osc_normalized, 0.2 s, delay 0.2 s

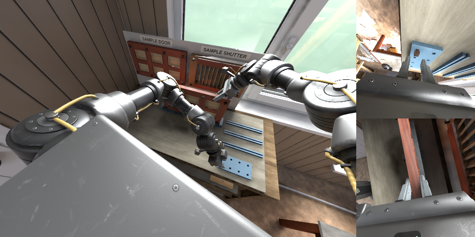R 629 137 238, -11 49 -87, 97 23 0, 22. L 386 -55 71, 13 -55 -82, 97 22 0, 28. Base. Head 34 54. Camera 108 40 708, 48 33 -81, 56 -83 0

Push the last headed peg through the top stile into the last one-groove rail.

[0.000, 0.000, 0.000, 0.000, 0.000, 0.000, 1.00, 0.002, 0.003, -0.025, 0.000, 0.000, 0.000, 0.50, 0.000, 0.000, 0.000, 0.000, 0.000]
